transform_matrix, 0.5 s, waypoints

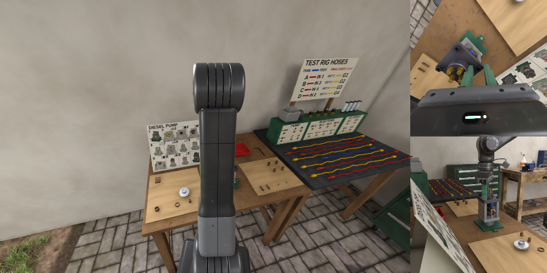R 509 3 161, 0 0 -100, 30 96 0, 24. Base. Camera -80 11 700, 83 11 -55, 13 -99 0
matrix: -0.955 0.295 -0.004 0.509 0.295 0.955 -0.001 0.003 0.004 -0.002 -1.000 0.161; gripper: 0.024
base: 0.000 0.000 0.000

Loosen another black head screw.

matrix: -0.949 0.316 -0.004 0.508 0.316 0.949 0.000 0.003 0.004 -0.002 -1.000 0.161; gripper: 0.019
